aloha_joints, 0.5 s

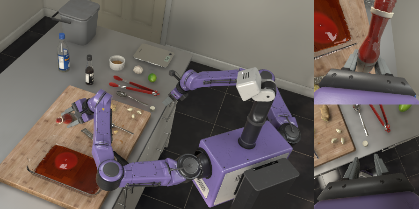R joints 106 16 82 91 -72 -78 -112, 551 66 118, 39 25 -88, 54 -84 0, 44. L joints 116 84 75 103 -95 -107 -17, 525 577 171, 38 61 -70, 79 18 58, 48. Torso joints 732. Camera -652 851 1403, 63 -38 -68, -42 -90 11
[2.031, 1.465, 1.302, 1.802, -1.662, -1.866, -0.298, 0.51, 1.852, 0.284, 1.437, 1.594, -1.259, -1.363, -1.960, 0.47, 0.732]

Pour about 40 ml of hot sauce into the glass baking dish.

[1.966, 1.302, 1.199, 1.672, -2.044, -1.652, -0.807, 0.40, 1.852, 0.285, 1.437, 1.595, -1.258, -1.363, -1.960, 0.47, 0.732]
